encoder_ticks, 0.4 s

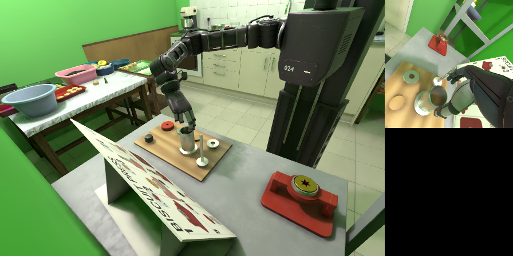R joints 83 52 -89 87 117 -63 -58, 508 -165 982, 0 1 -100, 9 100 1, 64, tips 13 1 105, 20 78 105, 5 78 105, -9 34 56, -18 32 50. Torso joints 696. Base. Camera 789 268 1327, -47 -66 -58, -78 62 -7
2993,2639,1041,3035,3380,1328,1384,64,13,1,105,20,78,105,5,78,105,-9,34,56,-18,32,50,696,0,0,2048

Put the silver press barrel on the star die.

2939,2627,1033,3015,3362,1368,1352,64,13,1,105,20,78,105,5,78,105,-9,34,55,-18,33,50,696,0,0,2048
